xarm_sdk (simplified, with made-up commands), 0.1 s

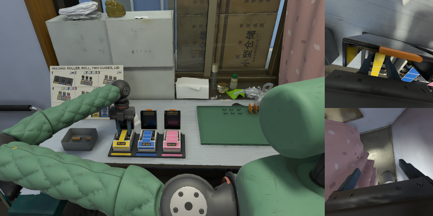R 755 -518 278, 0 0 -100, 0 -100 0, 110. L 568 523 62, -23 0 -97, 0 -100 0, 38. Base. Camera -219 263 726, 83 8 -56, 6 -100 -4
right.set_servo_cartesian([755.1, -518.1, 277.7, 180.0, 0.1, 0.0])
right.set_gripper_position(850)
left.set_servo_cartesian([568.5, 522.7, 61.8, -180.0, 13.3, 0.0])
left.set_gripper_position(295)
base.move(0.0, 0.0, 0.0)

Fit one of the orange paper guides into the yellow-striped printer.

right.set_servo_cartesian([755.0, -518.4, 277.6, 180.0, 0.1, 0.0])
left.set_servo_cartesian([568.6, 522.7, 69.1, -180.0, 13.3, 0.0])
